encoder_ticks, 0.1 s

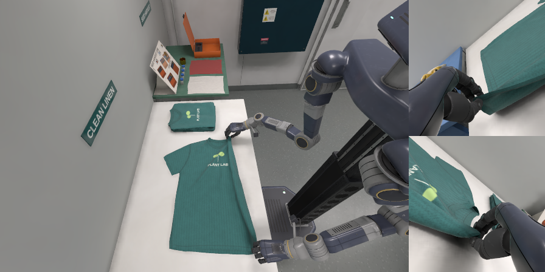R joints 78 -11 -24 79 63 -48 -92, 412 -353 34, 38 0 -93, 93 0 38, 0, tips 17 44 122, 20 60 126, 4 59 125, -13 53 122, -28 55 109. L joints -17 -35 31 102 55 -22 -43, 350 311 90, 30 0 -95, -95 1 -30, 0, tips 15 -48 121, 23 -58 125, 4 -57 124, -13 -52 122, -28 -54 110. Torso joints 744. Base. Camera 539 427 1030, 4 -62 -78, -100 1 -5
2934,1923,1779,2943,2761,1503,1001,0,17,44,122,20,60,126,4,59,125,-13,53,122,-28,55,109,1857,1645,2406,3210,2669,1795,1553,0,15,-48,121,23,-58,125,4,-57,124,-13,-52,122,-28,-54,110,744,0,0,2048

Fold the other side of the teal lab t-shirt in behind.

2933,1923,1780,2940,2762,1503,998,0,18,68,110,20,42,119,5,50,121,-13,53,122,-28,55,109,1843,1625,2395,3182,2694,1823,1534,0,19,-67,111,20,-41,118,4,-51,122,-13,-52,122,-28,-54,110,744,0,0,2048
